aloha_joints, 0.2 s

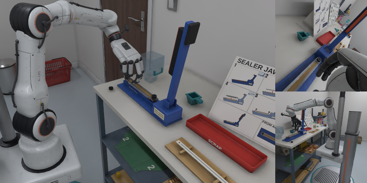R joints -36 6 102 -67 101 81, 517 169 121, 0 0 -100, 36 -93 0, 37, tips 21 37 177, 34 95 178, 9 96 178, -14 57 93, -30 56 85. Torso joints 354. Base. Camera 98 -782 670, 37 77 -52, 90 -43 1
[-0.630, 0.109, 1.775, -1.168, 1.766, 1.417, 0.27, 0.021, 0.037, 0.177, 0.034, 0.095, 0.178, 0.009, 0.096, 0.178, -0.014, 0.057, 0.093, -0.030, 0.056, 0.085, 0.354, 0.000, 0.000, 0.000]

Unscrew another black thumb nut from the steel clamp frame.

[-0.567, 0.168, 1.707, -1.193, 1.863, 1.443, 0.27, 0.021, 0.037, 0.176, 0.034, 0.095, 0.178, 0.009, 0.096, 0.178, -0.014, 0.057, 0.093, -0.030, 0.056, 0.085, 0.354, 0.000, 0.000, 0.000]
